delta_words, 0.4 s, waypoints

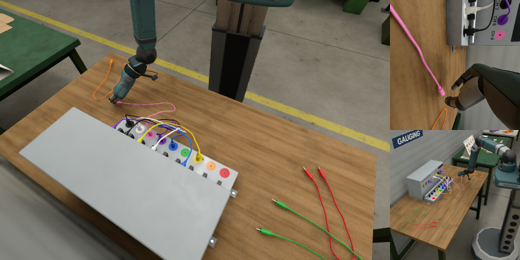R -347 588 554, -68 71 17, -26 -1 -97, 11, tips 15 28 124, 16 65 125, 6 43 74. Camera 1447, -1 83 55, 100 1 0

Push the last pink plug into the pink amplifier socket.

R right 1 down 23 tipaway 3 ccw 5 tipleft 11 close 1t500500499i500500500m500500500
